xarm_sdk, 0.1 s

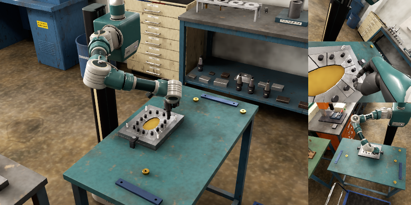R 431 -196 57, 0 3 -100, -52 86 2, 6, tips 15 31 125, 16 59 127, 6 45 63, -10 43 56, -22 41 51. Base. Camera 1051 -1426 993, -42 74 -53, 88 48 -3
arm.set_servo_cartesian([430.8, -195.8, 56.8, 178.7, 0.7, -148.9])
arm.set_gripper_position(49)
arm.move_thumb(15.4, 31.0, 124.6)
arm.move_index(15.5, 58.5, 126.7)
arm.move_middle(6.3, 44.6, 63.1)
arm.move_ring(-10.2, 43.0, 55.7)
arm.move_little(-21.9, 41.4, 51.3)
base.move(0.0, 0.0, 0.0)

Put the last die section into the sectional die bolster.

arm.set_servo_cartesian([431.1, -196.1, 73.2, 178.7, 0.7, -148.8])
arm.set_gripper_position(145)
arm.move_thumb(15.4, 23.0, 124.6)
arm.move_index(14.5, 68.5, 125.7)
arm.move_middle(6.3, 43.6, 68.1)
arm.move_ring(-10.2, 42.0, 57.7)
arm.move_little(-21.9, 40.4, 55.3)
base.move(-0.1, -0.1, 0.0)
